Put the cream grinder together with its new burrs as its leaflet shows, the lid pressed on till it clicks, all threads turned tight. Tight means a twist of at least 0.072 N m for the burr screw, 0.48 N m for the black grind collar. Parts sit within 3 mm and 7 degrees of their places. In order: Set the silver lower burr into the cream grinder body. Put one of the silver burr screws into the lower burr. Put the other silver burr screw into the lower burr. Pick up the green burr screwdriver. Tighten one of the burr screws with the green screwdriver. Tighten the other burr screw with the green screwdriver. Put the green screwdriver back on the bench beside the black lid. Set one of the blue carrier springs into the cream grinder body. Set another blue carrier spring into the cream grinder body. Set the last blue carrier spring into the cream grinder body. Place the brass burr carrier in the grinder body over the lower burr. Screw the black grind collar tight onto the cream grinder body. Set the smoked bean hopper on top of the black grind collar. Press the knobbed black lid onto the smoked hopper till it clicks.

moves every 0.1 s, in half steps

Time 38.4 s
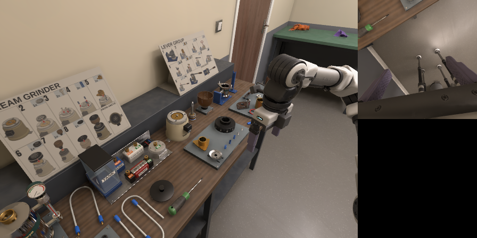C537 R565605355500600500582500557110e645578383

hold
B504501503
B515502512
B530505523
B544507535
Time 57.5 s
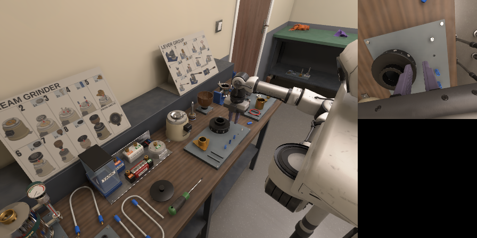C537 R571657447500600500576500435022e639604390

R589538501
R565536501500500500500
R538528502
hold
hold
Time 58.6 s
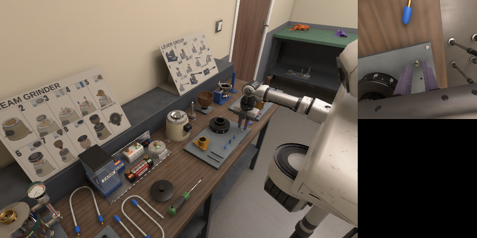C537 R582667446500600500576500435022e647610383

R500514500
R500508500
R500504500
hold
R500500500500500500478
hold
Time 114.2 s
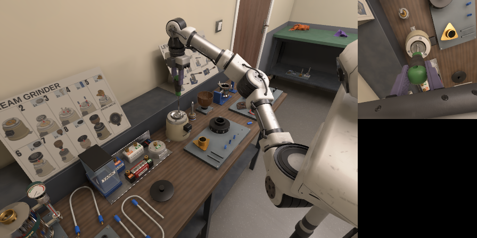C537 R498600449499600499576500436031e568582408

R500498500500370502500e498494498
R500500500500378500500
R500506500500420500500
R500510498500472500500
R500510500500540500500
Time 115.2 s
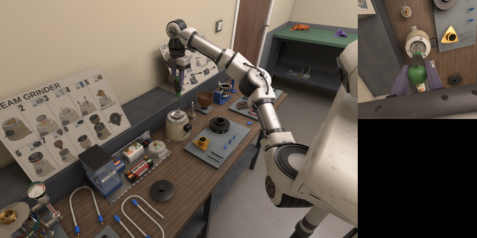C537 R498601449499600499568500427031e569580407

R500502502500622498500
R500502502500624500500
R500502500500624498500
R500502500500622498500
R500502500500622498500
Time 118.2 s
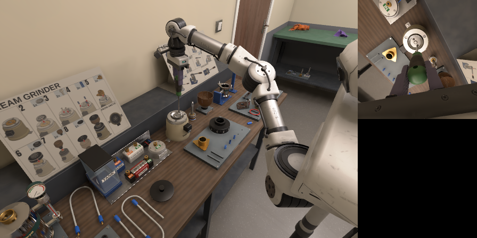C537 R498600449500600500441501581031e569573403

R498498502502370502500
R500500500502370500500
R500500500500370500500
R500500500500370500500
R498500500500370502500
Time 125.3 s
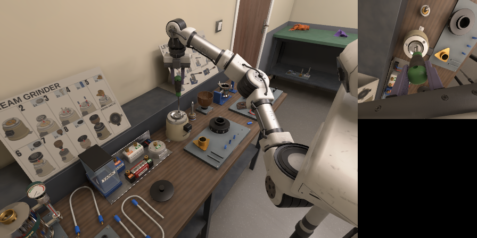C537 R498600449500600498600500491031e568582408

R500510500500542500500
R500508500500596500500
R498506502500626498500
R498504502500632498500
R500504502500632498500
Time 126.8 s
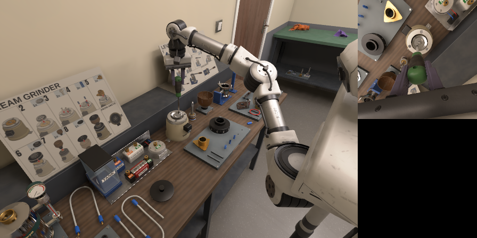C537 R498601450499600501401500489031e571573403

R500504498500630498500
R502504500500630500500e500502500
R500504500498632500500e498502502
R500504500498632500500
R500504498498632498500
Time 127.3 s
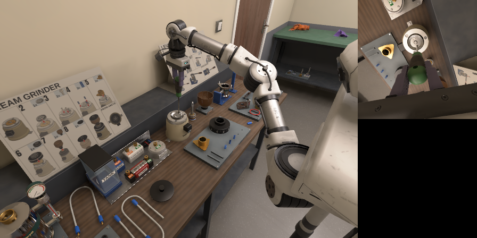C537 R498601450500600500437500578031e570572403

R500504498500632498500
R500504498500622498500e501494494
R500504500498580500500
R500504500498536500500
hold
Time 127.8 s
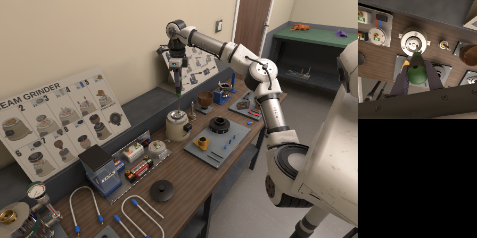C537 R498601449500600499523500597031e570570402

hold
hold
R500496500
R500490500500492500500
R500490500500450500500
R500494500500404500500
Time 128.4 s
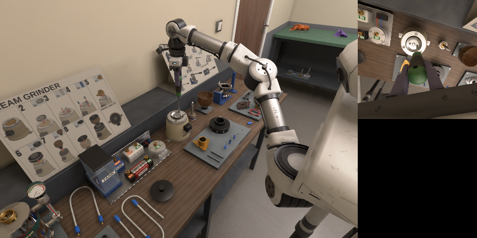C537 R498600449501600500513500599031e570570402

R500500500500376500500
R498500502500370502500
R500500502500370502500
R500500502500370500500
R500500500500370500500
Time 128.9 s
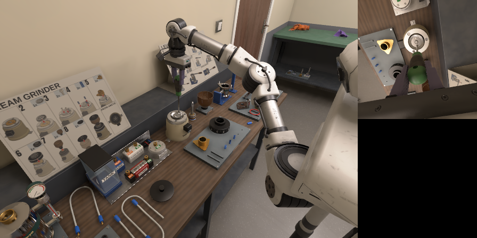C537 R498600450500600500418500557031e570574404

R498500500500370500500
R498500500500370502500
R498500500500370502500
R498500500500370502500
R498500500500370502500
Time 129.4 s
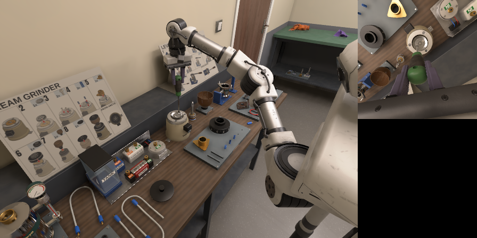C537 R498600450499600500413499451031e570578406

R498500500500370500500
R498498500500370500500
R500500498500370500500
R500500498500370502500
R500500500500370502500
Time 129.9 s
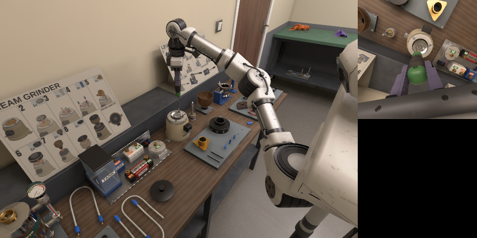C537 R498600449499600500506500400031e569581408

R500500500500370502500
R500500498500370500500
R502500498500370500500e498498500
R500498498500370500500
R502500500500380500500e501494496
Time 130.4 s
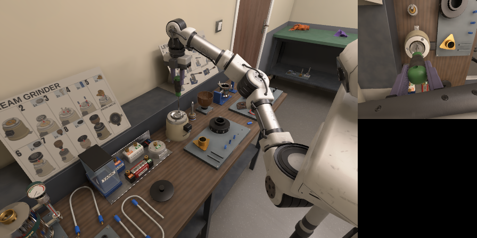C537 R498600449499600499588500452031e568582408

R500506500500420500500
R500510500500474500500
R500510500498542500500
R500506502500596500500
R500506502500624500500
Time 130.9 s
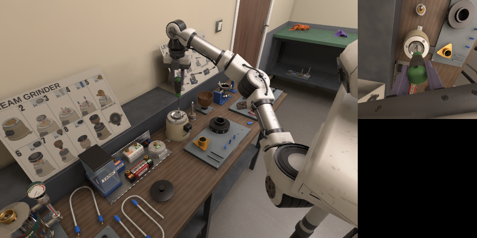C537 R498601449500600499597500476031e568582408

R500504500500630498500
R500504502500632498500
R500504502500632498500
R500504502500632498500
R500504502500632498500
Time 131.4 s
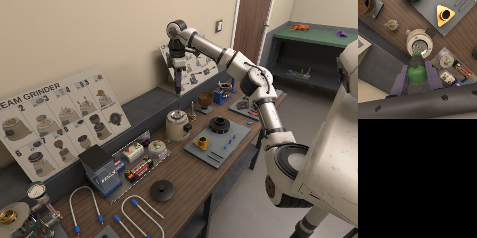C537 R498601449499600499522500403031e570579407

R500504502500632498500
R502504500500632500500
R502504500500632500500
R502504500498632500500
R500504502498630498500e496478487
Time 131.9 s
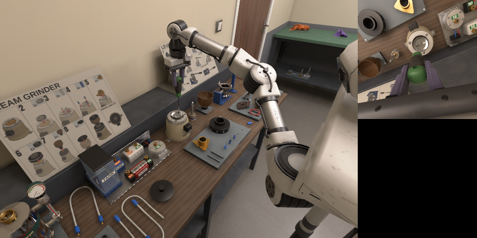C537 R498601450498600501415499447031e571575405

R500504500498630498500
R500504500500632498500e498494498
R500504498500632498500
R500504500498630500500e498502502
R502504498498630500500e500504502
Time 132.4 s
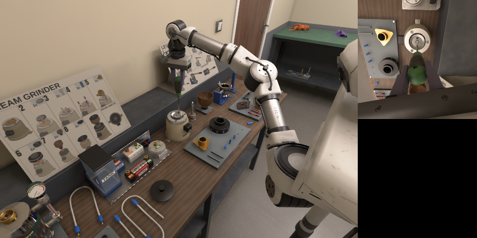C537 R498602450500600501415500552031e571572403

R500504498500630500500
R500504498500632498500
R500504498498632498500
R500504500498622500500e497492495
R500504500498580500500
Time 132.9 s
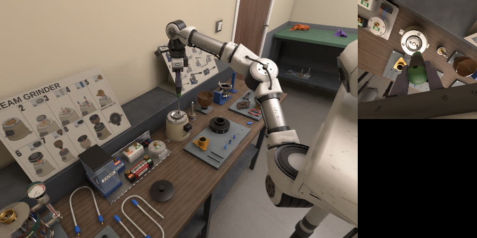C537 R498602449501600500508500600031e570570402

R500504500500534500500
hold
hold
R500504500498500500500
hold
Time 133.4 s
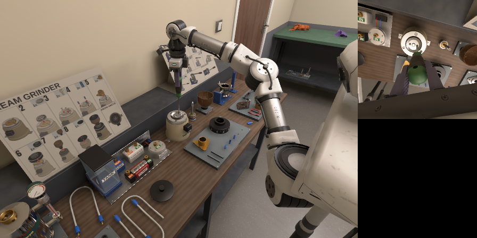C537 R499602449500600500523500597031e570570402

hold
R500496500
R500492500498492500500
R500490500500450500500
R500494500500404500500
R500498502500376500500
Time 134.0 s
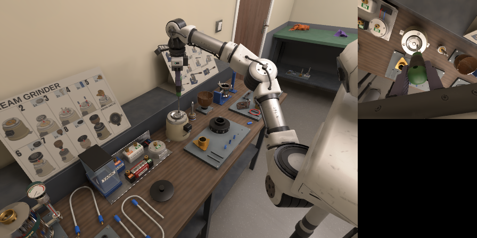C537 R498600449501600500503500600031e570571402

R498500502500370500500
R498500502500370502500
R498500500500370502500
R500500502500370502500
R500500500500370500500
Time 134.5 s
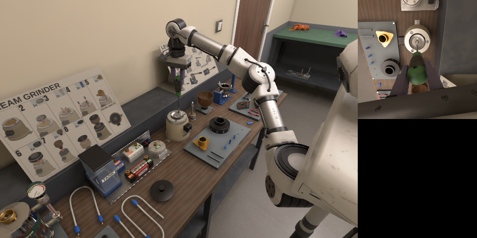C537 R498600450500600500407500536031e570575405

R500500500500370500500
R498500500500370502500
R498500500500370502500
R498500500500372502500
R498500498500370500500
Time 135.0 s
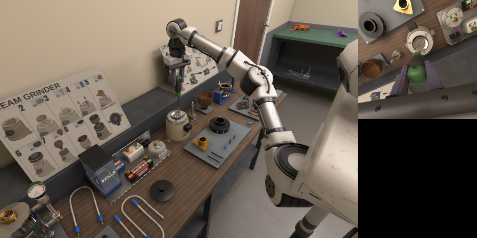C537 R498600450499600500426499432031e570579407

R498500500500370502500
R498500500500370502500
R500500500500370502500
R500500498500370500500
R502500498500370500500
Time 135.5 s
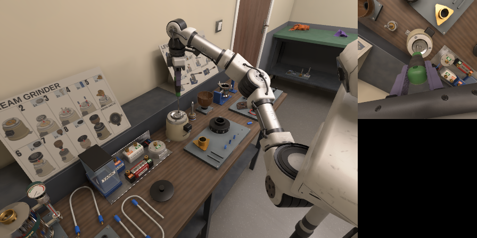C537 R498600449498600499518500402031e568582408

R500500498500370500500
R502500500500370502500e498500500
R500500500500370502500
R502500500500378500500e498494498
R500506500500420500500
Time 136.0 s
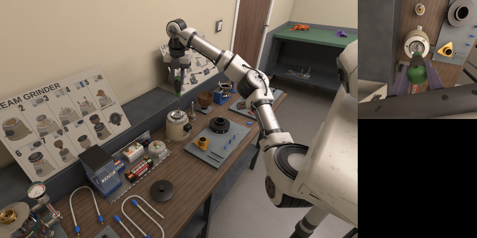C537 R498601449499600498598500482031e568583408

R500510500500474500500
R500510500500540500500
R500508500500590500500
R500506502500618500500
R500506502500626500500
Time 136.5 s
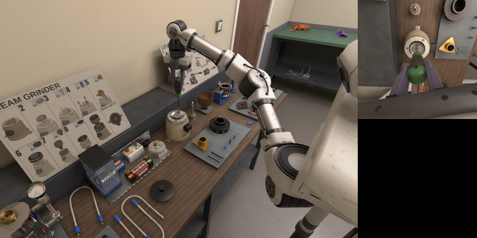C537 R498602449499600499586500450031e569582408

R498506502498626498500
R498506500500626498500
R498506500500624498500
R500506500500624500500
R500504502498624500500
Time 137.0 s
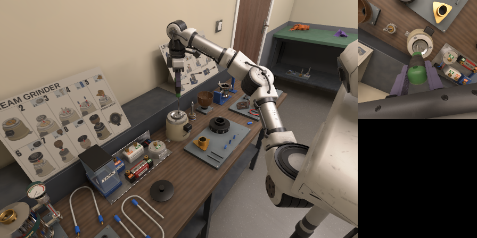C537 R498602449498600500498500400031e571579407

R500504502498626500500
R500504502498626498500
R500504500500626498500
R502504500500626500500
R502504500498618500500
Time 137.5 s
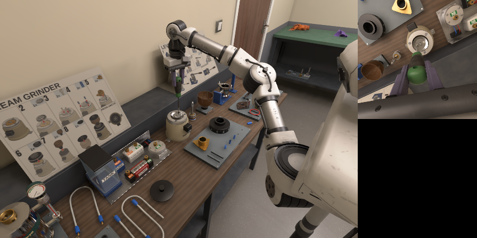C537 R498602449499600501417500444031e571575405

R500504500498578500500
R498504500498534498500
hold
R500504500498504500500
hold
